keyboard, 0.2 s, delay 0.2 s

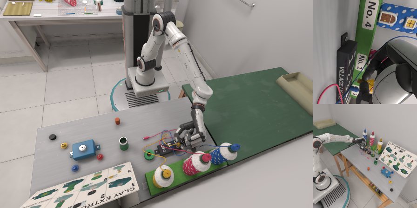R 190 645 220, -75 45 -49, 53 -4 -85, 0, tips 24 52 155, 26 78 157, 9 63 92, -14 60 82, -31 59 74. Base. Camera 698, 11 81 57, 99 -13 0

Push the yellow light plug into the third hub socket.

> f3
